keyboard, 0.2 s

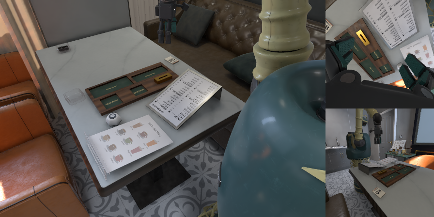R 13 401 918, 0 100 0, -23 0 -97, 112. Base. Camera 718, -2 67 74, 100 2 0

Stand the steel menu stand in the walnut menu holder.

> f17 w9 k3 e10 l7 x40
